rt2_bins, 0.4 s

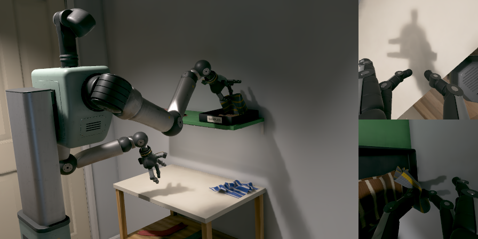R 818 -103 472, 76 0 -64, 64 3 76, 0, tips 0 -6 145, 23 77 145, 0 11 147, -23 89 140. L 531 146 83, 37 0 -93, -76 -58 -30, 25, tips 0 22 145, 23 -97 134, 0 -20 146, -23 -103 129. Base. Camera -576 -1282 701, 66 73 -18, 74 -67 -6

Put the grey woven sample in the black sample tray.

0 111 127 120 127 154 126 255 128 128 128 128 128 128 128 128 128 128 128 128 128 128 128 128 128 128 205 128 128 128 128 128 128 128 128 128 128 128 128 128 128 128
